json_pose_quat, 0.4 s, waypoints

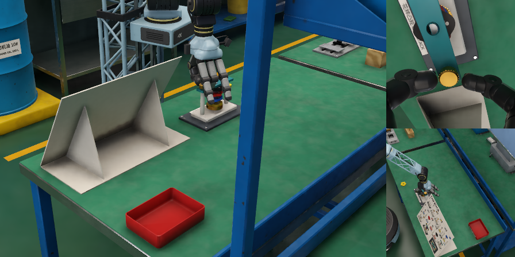R 498 -480 977, 2 -2 -100, 82 -57 3, 30, tips 0 -29 157, 30 110 168, 0 25 160, -30 109 170. Base. Camera 1174 -1846 1640, -41 78 -47, 88 47 2
{"arm": {"position": [0.498, -0.480, 0.977], "rotation": [0.013, 0.885, 0.465, 0.006], "gripper": 0.030, "thumb": [0.000, -0.029, 0.157], "index": [0.030, 0.110, 0.168], "middle": [0.000, 0.025, 0.160], "ring": [-0.030, 0.109, 0.170]}, "base": [0.000, 0.000, 0.000]}

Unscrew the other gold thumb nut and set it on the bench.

{"arm": {"position": [0.495, -0.479, 0.977], "rotation": [0.014, 0.995, 0.098, 0.002], "thumb": [0.000, -0.028, 0.158], "index": [0.030, 0.124, 0.158], "ring": [-0.030, 0.125, 0.156]}}
